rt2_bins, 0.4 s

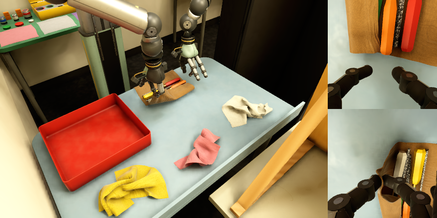R 498 -43 93, -5 6 -100, -100 0 5, 0, tips 0 -9 146, 23 84 143, 0 6 148, -23 78 145. L 437 187 66, 14 -7 -99, -99 2 -14, 26, tips 0 23 145, 23 -103 129, 0 -21 146, -23 -103 129. Base. Camera 1103 -440 714, -58 41 -70, 60 80 -2

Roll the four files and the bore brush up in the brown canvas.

0 148 128 122 129 124 128 255 128 128 128 128 128 128 128 128 128 128 128 128 128 128 128 128 128 128 201 128 128 128 128 128 128 128 128 128 128 128 128 128 128 128
